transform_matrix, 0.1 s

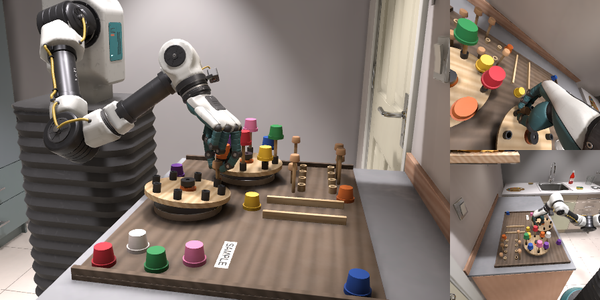R 480 -427 87, -7 -8 -99, 94 -34 -4, 11, tips 15 32 124, 24 55 125, 6 62 125, -10 43 56, -22 42 51. Base. Camera 664 -1267 350, -19 95 -26, 98 20 0
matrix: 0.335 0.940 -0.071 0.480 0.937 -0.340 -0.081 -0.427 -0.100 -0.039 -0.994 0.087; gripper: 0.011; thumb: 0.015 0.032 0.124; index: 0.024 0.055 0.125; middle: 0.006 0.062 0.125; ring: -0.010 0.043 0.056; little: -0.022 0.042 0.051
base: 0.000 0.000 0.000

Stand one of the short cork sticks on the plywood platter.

matrix: 0.335 0.940 -0.072 0.480 0.937 -0.340 -0.078 -0.427 -0.098 -0.042 -0.994 0.081; gripper: 0.000; thumb: 0.016 0.049 0.119; index: 0.022 0.049 0.123; middle: 0.006 0.054 0.122
